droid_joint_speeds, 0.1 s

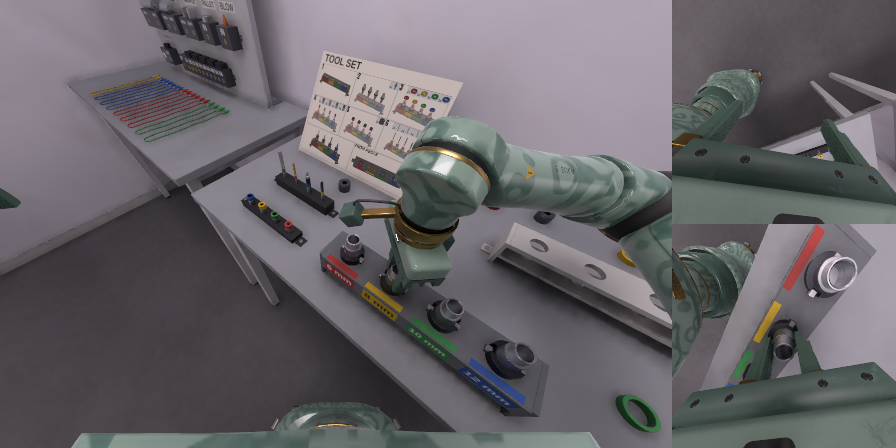R joints 89 32 -74 133 -137 129 -42, 344 -100 968, 0 2 -100, 100 8 0, 30. L joints 154 88 -108 126 -139 163 -109, 312 401 1113, 0 1 -100, 98 19 0, 110. Torso joints 274. Base. Head 0 50. Camera 170 0 1304, 65 0 -76, 0 -100 0

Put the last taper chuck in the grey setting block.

[-0.02, 0.00, -0.02, 0.00, -0.02, -0.01, 0.01, 0.52, 0.00, 0.00, 0.00, 0.00, 0.00, 0.01, 0.00, 0.00, 0.000, 0.000, 0.000, 0.00, 0.00, 0.00]
